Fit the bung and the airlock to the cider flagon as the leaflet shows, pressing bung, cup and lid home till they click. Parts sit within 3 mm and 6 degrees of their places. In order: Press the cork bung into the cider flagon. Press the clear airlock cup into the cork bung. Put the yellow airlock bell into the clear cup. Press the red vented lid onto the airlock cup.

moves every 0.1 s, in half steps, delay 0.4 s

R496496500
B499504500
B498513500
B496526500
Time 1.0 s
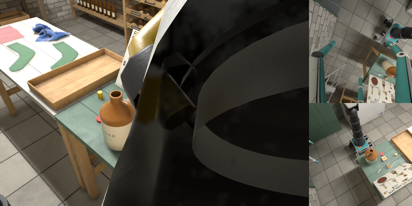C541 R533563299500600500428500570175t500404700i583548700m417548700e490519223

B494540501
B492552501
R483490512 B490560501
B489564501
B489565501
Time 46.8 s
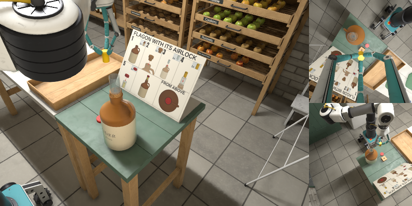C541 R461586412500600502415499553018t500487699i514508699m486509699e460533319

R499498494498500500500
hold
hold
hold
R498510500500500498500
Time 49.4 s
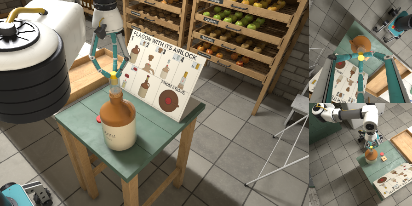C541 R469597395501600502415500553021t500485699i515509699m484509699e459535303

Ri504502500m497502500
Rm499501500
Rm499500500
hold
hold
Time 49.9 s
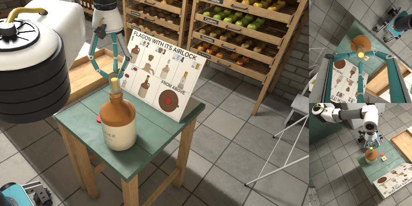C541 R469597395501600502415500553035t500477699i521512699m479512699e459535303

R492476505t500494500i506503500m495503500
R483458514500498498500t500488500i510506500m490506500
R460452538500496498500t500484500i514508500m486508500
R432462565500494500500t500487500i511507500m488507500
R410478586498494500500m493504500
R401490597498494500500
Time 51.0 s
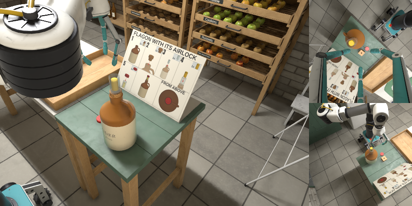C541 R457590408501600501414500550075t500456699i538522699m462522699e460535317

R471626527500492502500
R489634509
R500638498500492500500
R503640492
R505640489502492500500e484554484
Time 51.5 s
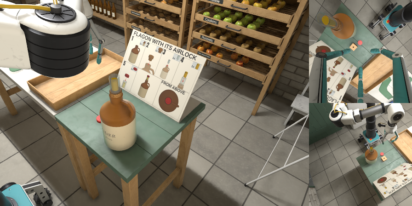C541 R441602424501600500412501547075t500456699i538522699m462522699e458541334

R507640489502494500500e482552486
R507638489502494500500e481550490
R507632489500494498500
R507622489500494498500
R505598491
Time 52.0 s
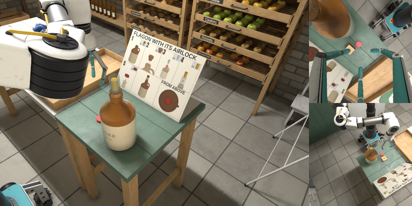C541 R441630424500600500410500543075t500456699i538522699m462522699e454554334

R503570492500496500500
R500538496
R498518498
hold
hold
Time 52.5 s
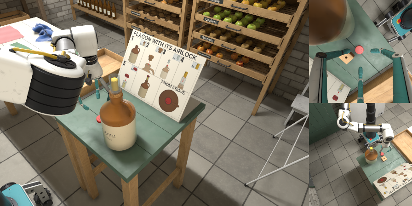C541 R443654423500600500408500539075t500456699i538522699m462522699e450564333

hold
R500516498t500503500i498499500m502499500
R504534498t500508500i493496500m507496500
R504554498t500512500i490494500m510494500
R504558500t500512500i490494500m510494500
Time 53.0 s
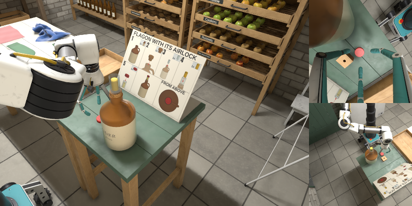C541 R443662422500600500407500538075t500456699i538522699m462522699e449566334

R500554500t500512500i490494500m510494500
R500540500t500511500i490494500m510494500
R498524498t500504499i495497499m505497499
Rt500511497i486492496m515491495
hold
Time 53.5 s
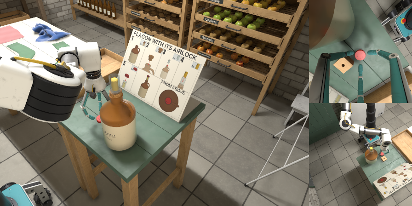C541 R444670422500600499407500538049t500470699i527516699m472516700e447569334

Rt500512497i485491496m516491495
Rt500513496i483490495m516490495
Rt500514496i482489494m518489494
R498490498t500515496i481488494m519488494
R496468500t500516496i479487493m520487493
R494436503t500517495i478486492m522487492
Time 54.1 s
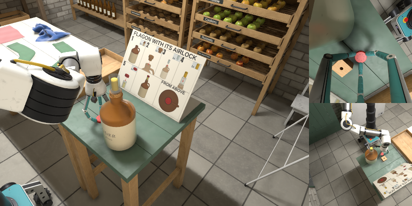C541 R444674422500600500407500538036t500477698i521513698m479513699e446571335

R492402505t500512496i484491494m517490494
R491374509t500513496i482490494m519490494e531446491
R487360509t500515496i481489493m520489493
R487354509t500515495i479488492m522488491
R487352509500500500500t500516495i478487492m523487491
R487352509t500518494i477486490m525486490
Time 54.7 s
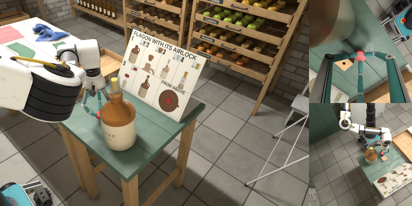C541 R444664422500600500407500538027t500481697i517510698m482510698e448568334

R487352509t500519494i475485490m526485489
R487354511t500520493i474484488m527484488
R487354511t500521493i473483488m529484488e518434516
R489354509t500522492i471483487m530483487
R490352505i471482487m530483486
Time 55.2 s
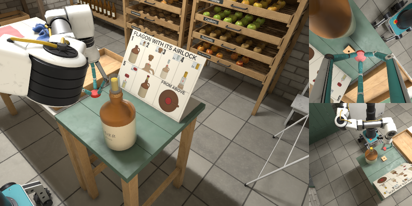C541 R442635424500600501407500538027t500481697i517511698m482510698e453557333

R501356494
R518362478i472483487
R539380454
R561404431
R578434414
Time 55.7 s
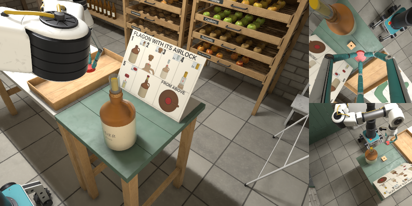C541 R440606426500600501407500538027t500481697i517511698m482510699e457544336

R588464402
R592486400
R588500402i471482487
R578504416e497486410
R558504434e495492434
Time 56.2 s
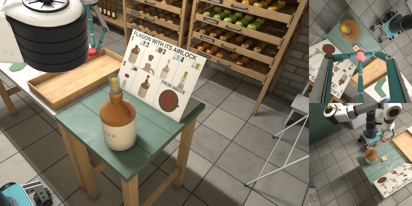C541 R451586415500600501407500538028t500481697i517511698m482510699e460534327

R538502458e495494456
Re498496476
hold
R498498498
hold
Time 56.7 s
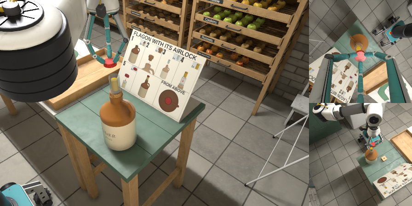C541 R467586398500600501407500538028t500481697i517511698m482511699e460531309

hold
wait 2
R500508498503500506500
R502518498503500510500
R502532498503500510500
R500536498
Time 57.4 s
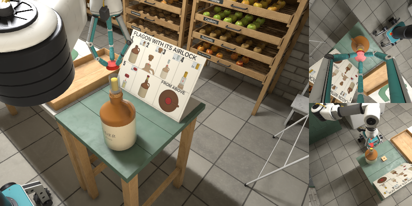C541 R468587396500600500407500538028t500481697i517511698m482511699e460531306

R498534500
R496528500
R496524500
R496522500
R496522500
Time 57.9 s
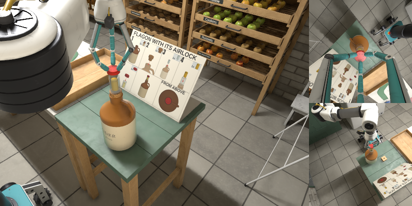C541 R469592396495600502408495538028t500481697i517511698m482511699e459532305

R496524500
R496524500
R496522498
R496524498500500500500t500523492i470482486m532481486
R498520500t500524491i468481485m533481485
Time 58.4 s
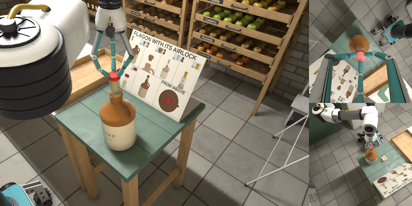C541 R469597396495600502408495538028t500481697i517511698m482511699e459534304

R498514500t500525491m534480484
R498506500
R496500500i467480484
R496494498
hold
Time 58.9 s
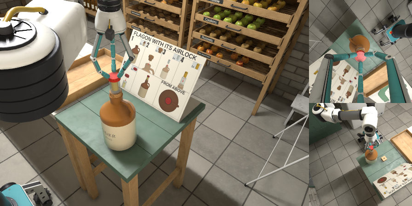C541 R469598396496600503408495538028t500481697i518511698m482511698e459535304

R496494498
hold
hold
R496496500t500521492i471482486m530482486
R496498500t500507498i487492495m514492495
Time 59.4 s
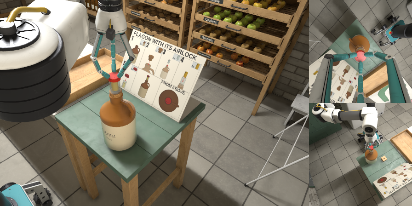C541 R469598396495600502408495538028t500481697i517511698m482511699e459535304

Rt500490501i506503500m495503500
Rt500484502i513507501m488507501
Rt500482502i515509501m486509501
Rt500491501i509505501m491505501
Rt500498500m498501500
Rt500501500
Ri499499500
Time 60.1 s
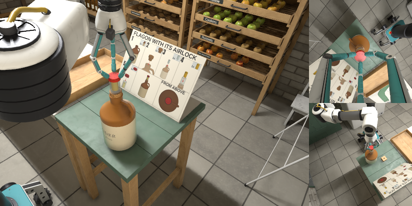C541 R469598396495600502408495538040t500472698i522513698m478513699e459535304

R496494500
R496474500
R496448500
R496412500
R496384500
R496370498
R496372498e505444514
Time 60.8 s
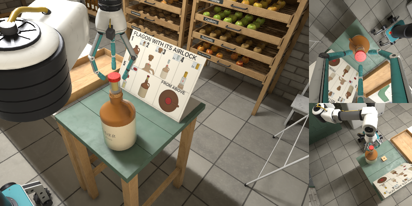C541 R469597396495600502408495538058t500464699i531518699m469518699e459535304

R496394498
R498420500
R496454500e502466500
R496476500e500476498
Re499490492
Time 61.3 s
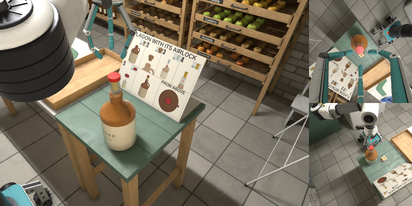C541 R469579396496600502408495538058t500464699i531518699m469518699e460528306

hold
hold
hold
hold
hold
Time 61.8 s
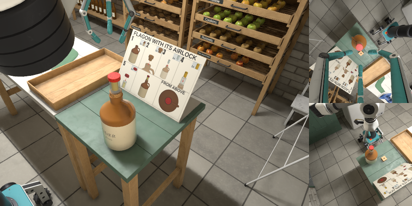C541 R469567396495600502408495538058t500464699i531518699m469518699e460521307

hold
hold
hold
hold
hold
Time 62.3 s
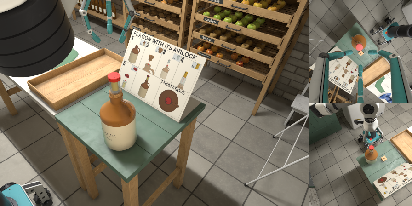C541 R469566396495600502408495538058t500464699i531518699m469518699e460521307

hold
hold
hold
hold
hold
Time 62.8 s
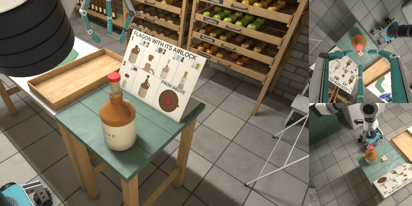C541 R469566396495600502408495538058t500464699i531518699m469518699e460521307

done
